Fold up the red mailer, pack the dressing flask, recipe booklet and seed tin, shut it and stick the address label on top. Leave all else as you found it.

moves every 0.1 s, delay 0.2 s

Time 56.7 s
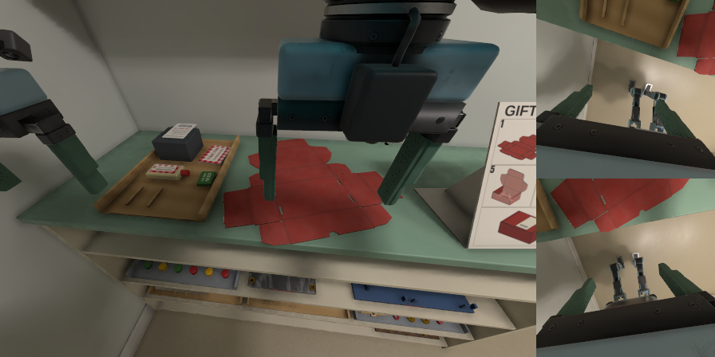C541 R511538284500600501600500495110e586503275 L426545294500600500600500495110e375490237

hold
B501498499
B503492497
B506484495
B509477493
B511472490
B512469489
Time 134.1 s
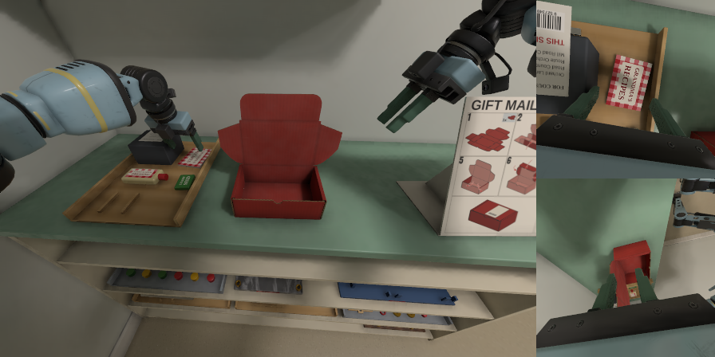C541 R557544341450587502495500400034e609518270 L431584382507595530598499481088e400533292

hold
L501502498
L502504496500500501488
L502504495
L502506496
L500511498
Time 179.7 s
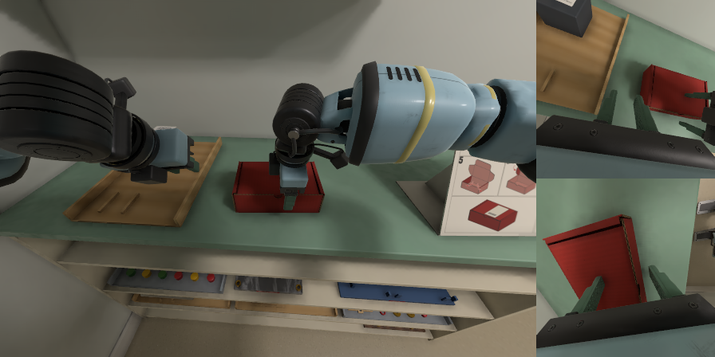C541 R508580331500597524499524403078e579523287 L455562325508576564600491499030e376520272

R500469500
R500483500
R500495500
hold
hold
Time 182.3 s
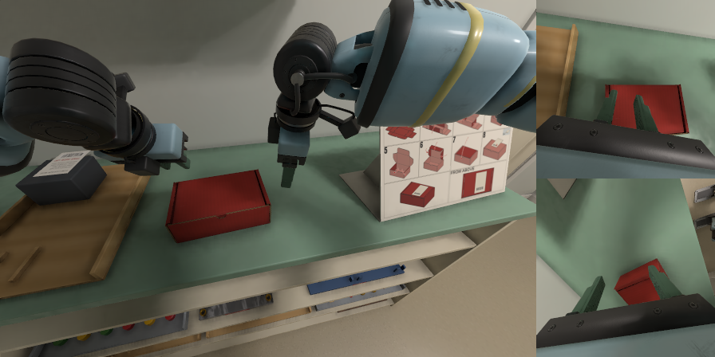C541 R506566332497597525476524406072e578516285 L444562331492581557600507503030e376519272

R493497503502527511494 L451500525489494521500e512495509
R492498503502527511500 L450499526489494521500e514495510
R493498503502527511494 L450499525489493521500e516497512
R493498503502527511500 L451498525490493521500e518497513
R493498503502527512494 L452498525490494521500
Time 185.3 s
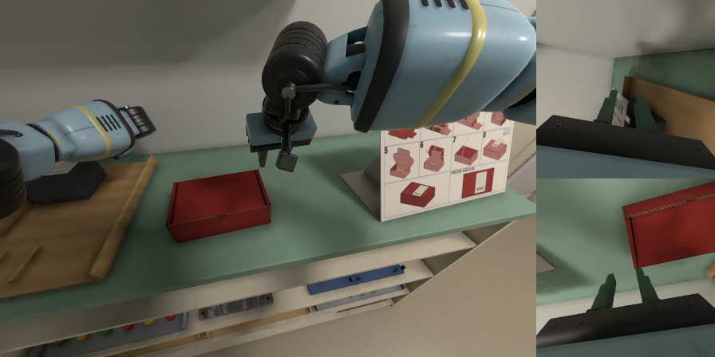C541 R498563335489591541403500475036e576513284 L359579370409541502541591499027e400541293

L500500500500500500497
hold
L500500500500500500497
hold
L500500500500499500497
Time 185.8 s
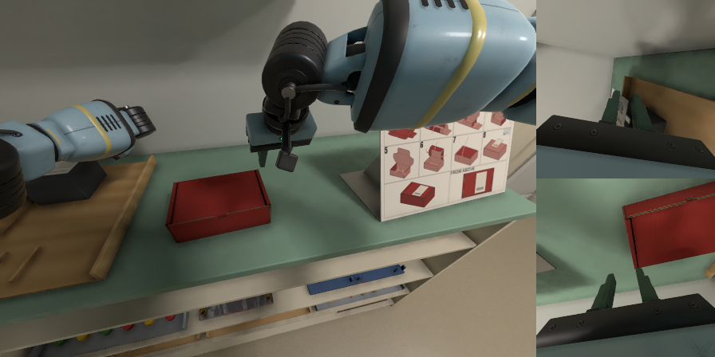C541 R498563335489591541403500475036e576513284 L359579370409541502541591499018e400541293

hold
L501500500500500500497
hold
L500500500500500500497
hold
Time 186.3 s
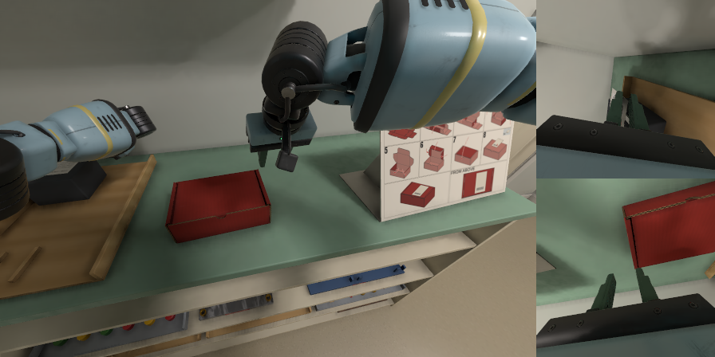C541 R498563335489591541403500475036e576513284 L359579370409541501541591499012e401541294

L500501501500500500497
hold
L500503500
L500493498
L501481496500501499497
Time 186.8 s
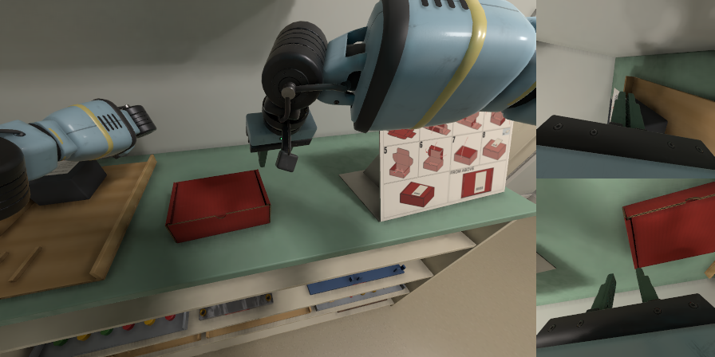C541 R498563335489591541403500475036e576513284 L359578370408540501540592500004e401541294

L502472492
L503471489
R500500500 L502474489
L502475488
L502475486e489481490
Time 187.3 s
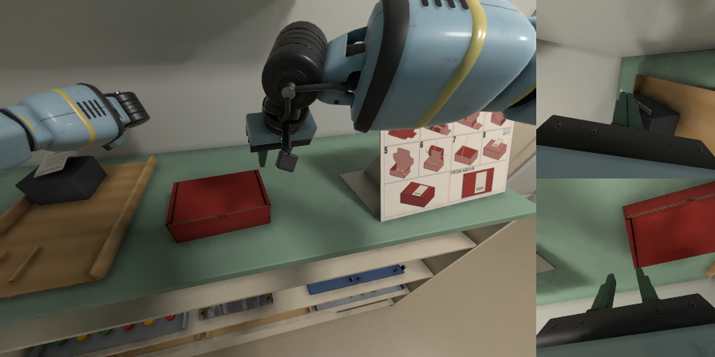C541 R498563335489591541403500475036e576513284 L359566366409540502540591500000e394532289

L504477486500501500500e488481487
L512486490500510500500
L520495495500519500500
L526500495500524500500
L530500494500528500500e468500472
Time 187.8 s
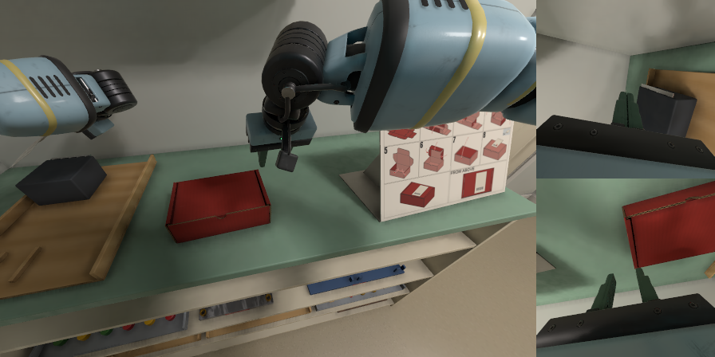C541 R498563335489591541403500475036e576513284 L364556360409540511540591495000e384523280

L533500494501530500500e468505471
L535500494501532500500e469512472
L536500494501532500500e471518473
L536500493500531500500e474521474
L537500493500531500500e477517473
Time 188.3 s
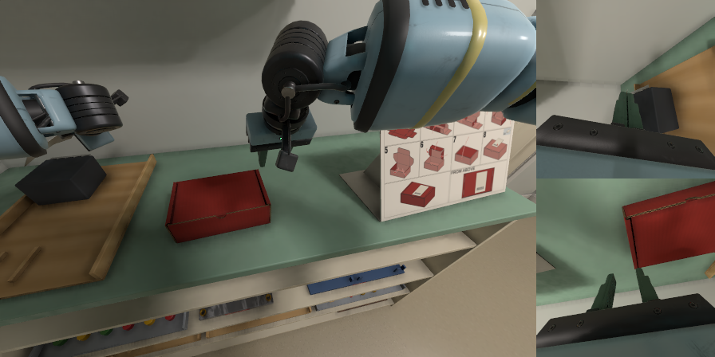C541 R498563335489591541403500475036e576513284 L381556356429540557532592476000e368527266

L537500492501532500500e480513472
L538499491501532500500e482509471
L539500490501532500500e484510472
L540501490500532500500e485516474
L539500489500532500500e487517476
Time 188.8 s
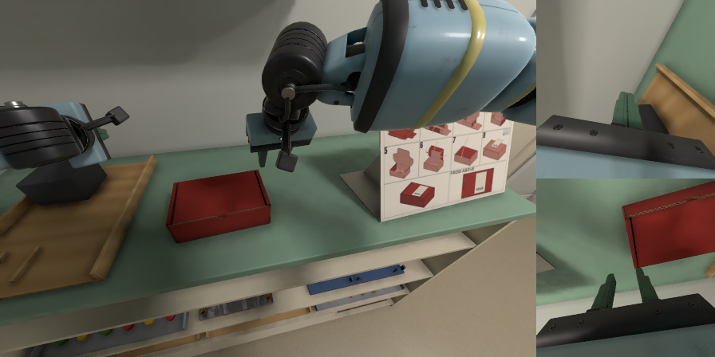C541 R498563335489591541403500475036e576513284 L404556351477539589511592462000e357534251

L538500488501532500500
L539499487501532499500
L540501486500533499500
L539501485500532500500
L536502485501530500500
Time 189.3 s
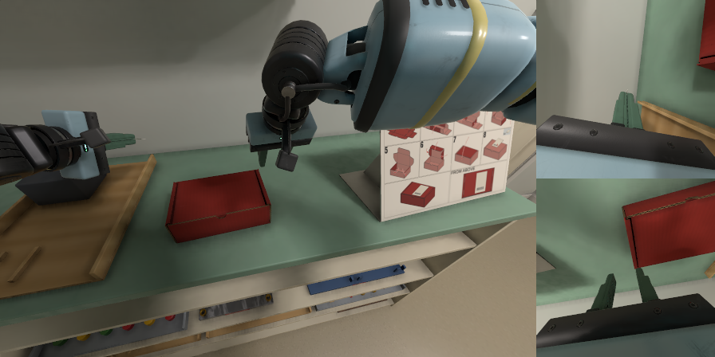C541 R498563335489591541403500475036e576513284 L423555344526539588490592462000e353540241

L531502487501527499500
L527502489501524499500
L526503489501523500500e502503510
L527504487500523500500e503508514
L527505486500524500500e505510518
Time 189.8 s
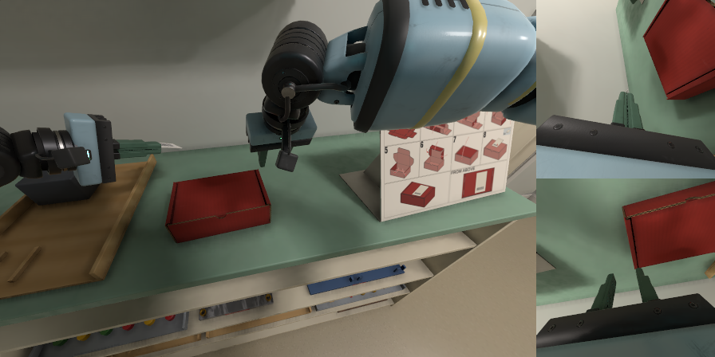C541 R498563335489591541403500475036e576513284 L441557336566538565473592473000e353540243

Re500500500 L530506484501527500500e508512522
L533507481501530500500
L535509480501532499500
L533509480501531499500
L521506487501520499500e514512524
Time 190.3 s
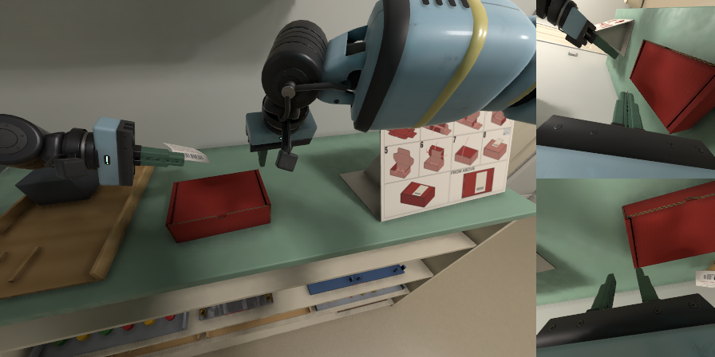C541 R498563335490591541403500475036e576513284 L457560327589538525463592489000e359547256

Le506507509
L500500499500501500500
hold
R499502500 L500502499
R486502503 L501509495
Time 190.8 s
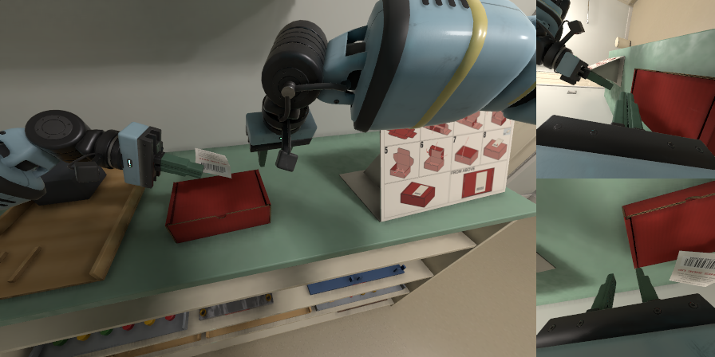C541 R498563335489591541403500475036e576513284 L464562322593537504463593499000e362550262

R472503506 L503518490e496511493
R464504507 L503523488e497513494
R463504507 L503524488
R464504507 L503525488
R465504507e462503501 L503523490500500501500e498512493
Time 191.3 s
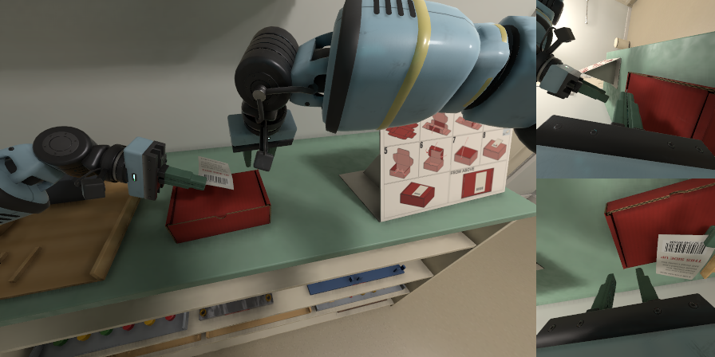C541 R486564338490591541403500475036e562515287 L465570318593537504463593498000e361554259

R465507506 L501515494e499510496
R466510506 L500506498
R476519505
R487527503
R495525501
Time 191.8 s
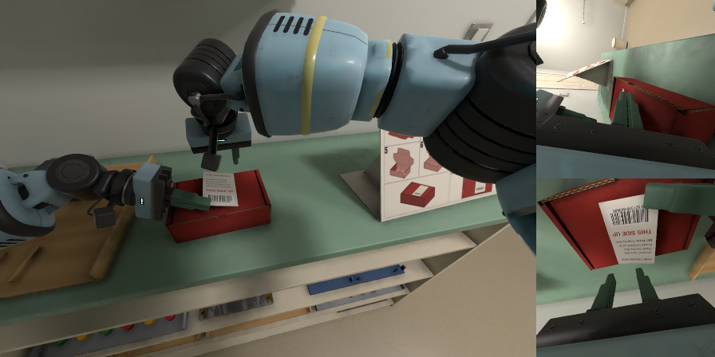C541 R467569341490591541403500475036e543520288 L466578314593538504462593498000e360558258

R499516500
R500511500
R500511500 L500499500500500500512
R500507499 L500497500
L500495499
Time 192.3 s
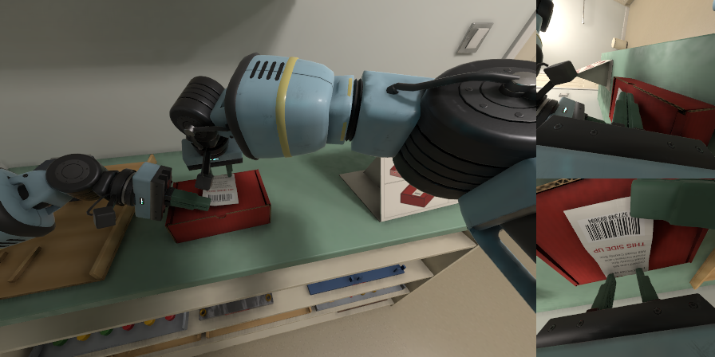C541 R465579342489590541403500475036e542524289 L466578314593538504462593498000e360558258

L501496493
L503499486
L505500482
L503499482
L486494488
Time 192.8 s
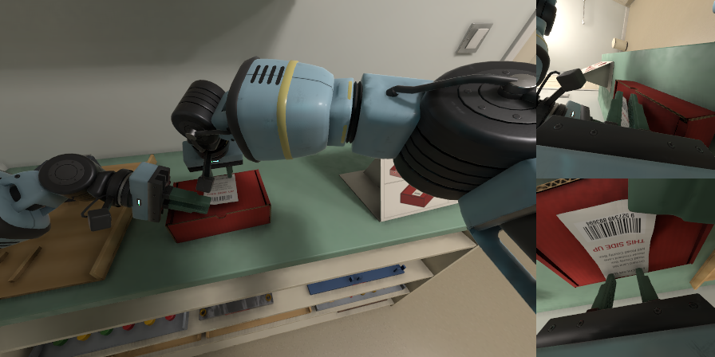C541 R465579342489590542403500475036e542524289 L468576309593538504462593498012e359557255

L467488495
L459483500
L458480504
L459479507
L462479508
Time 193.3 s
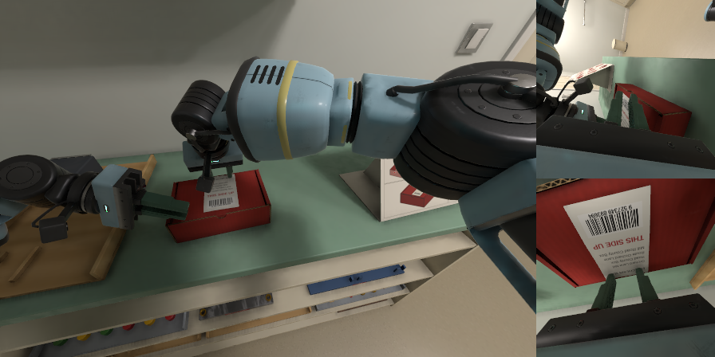C541 R465579342489590542403500475036e542524289 L452569306592538504462593498012e353553243

L476486506500500499500
L491495503
hold
hold
hold
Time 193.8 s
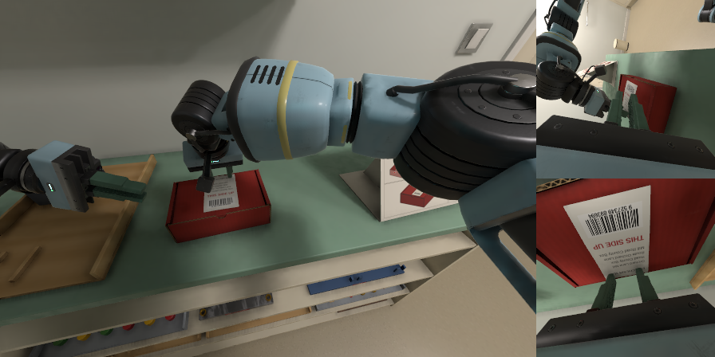C541 R465579342489590542403500475036e542524289 L441563309593537504463593498012e352551239

R500497500 L500500501500500500540
R500490498 L500500501500500500540
R503491490 L500500500500500500540
R505500482 L500500499500500500535
R504508487
R501513496
